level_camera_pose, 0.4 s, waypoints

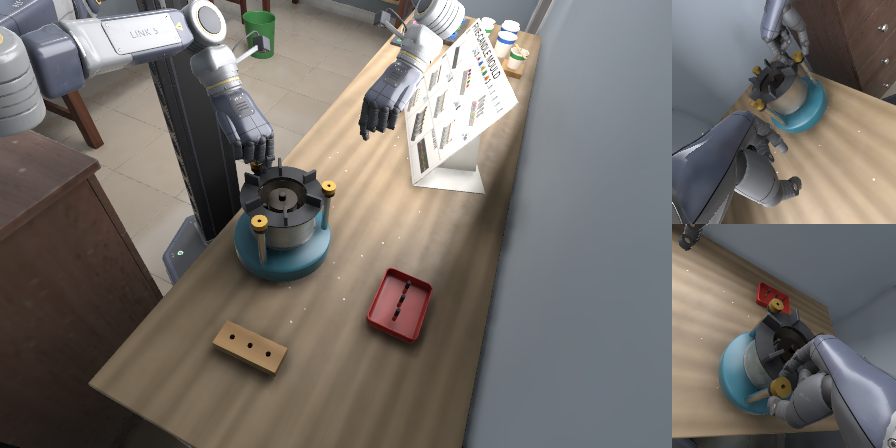R -105 481 536, 0 100 0, 69 0 -72, 14, tips 16 27 124, 15 67 126, 6 45 63, -10 43 55, -22 42 51. L 125 458 637, 0 100 0, 66 0 75, 21, tips 15 -22 125, 15 -72 125, 7 -43 74, -10 -40 66, -21 -39 60. Base. Camera 649, 8 77 63, 100 -10 0
R474620384500600500569500428014t500500500i500500500m500500500r500500500l500500500 L531615409500600500566500575021t500500500i500500500m500500500r500500500l500500500 B500500500

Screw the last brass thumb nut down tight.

R474620384500600500599500488020t500496500i501504500m500500507r500498505l500498505 L531614409500600500567500574020l499499500
